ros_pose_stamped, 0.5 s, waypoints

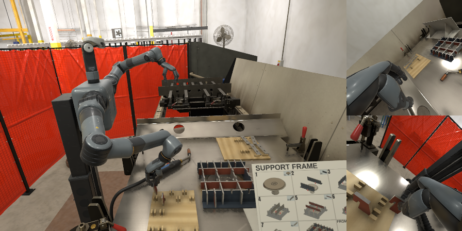R 323 -332 83, 2 0 -100, -98 19 -2, 0, tips 23 41 121, 25 59 123, 6 44 74, -13 40 66. L 515 240 485, 0 -1 -100, -92 39 0, 45, tips 17 -16 123, 26 -78 125, 6 -77 125, -15 -78 121. Base. Camera 315 -1128 714, 14 93 -34, 98 -17 -5
right_pose: {position: {x: 0.3229, y: -0.3316, z: 0.0827}, orientation: {x: -0.638, y: 0.770, z: -0.005, w: 0.006}}
right_gripper: {position: 0.0000}
right_thumb: {thumb_x: 0.0230, thumb_y: 0.0406, thumb_z: 0.1213}
right_index: {index_x: 0.0246, index_y: 0.0585, index_z: 0.1235}
right_middle: {middle_x: 0.0056, middle_y: 0.0438, middle_z: 0.0742}
right_ring: {ring_x: -0.0131, ring_y: 0.0403, ring_z: 0.0664}
left_pose: {position: {x: 0.5148, y: 0.2404, z: 0.4851}, orientation: {x: 0.554, y: -0.832, z: 0.003, w: 0.002}}
left_gripper: {position: 0.0449}
left_thumb: {thumb_x: 0.0172, thumb_y: -0.0162, thumb_z: 0.1232}
left_index: {index_x: 0.0264, index_y: -0.0778, index_z: 0.1246}
left_middle: {middle_x: 0.0056, middle_y: -0.0773, middle_z: 0.1248}
left_ring: {ring_x: -0.0154, ring_y: -0.0781, ring_z: 0.1206}
base: {forward: 0.0000, left: 0.0000, turn_left: 0.000}

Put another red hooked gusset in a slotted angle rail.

right_pose: {position: {x: 0.3232, y: -0.3316, z: 0.1014}, orientation: {x: -0.638, y: 0.770, z: -0.005, w: 0.006}}
right_gripper: {position: 0.0004}
right_thumb: {thumb_x: 0.0230, thumb_y: 0.0478, thumb_z: 0.1187}
right_index: {index_x: 0.0235, index_y: 0.0520, index_z: 0.1213}
right_middle: {middle_x: 0.0056, middle_y: 0.0440, middle_z: 0.0746}
right_ring: {ring_x: -0.0133, ring_y: 0.0403, ring_z: 0.0665}
left_pose: {position: {x: 0.5149, y: 0.2406, z: 0.4851}, orientation: {x: 0.554, y: -0.832, z: 0.003, w: 0.002}}
left_thumb: {thumb_x: 0.0171, thumb_y: -0.0163, thumb_z: 0.1232}
left_index: {index_x: 0.0266, index_y: -0.0785, index_z: 0.1246}
left_middle: {middle_x: 0.0056, middle_y: -0.0775, middle_z: 0.1248}
left_ring: {ring_x: -0.0154, ring_y: -0.0781, ring_z: 0.1204}
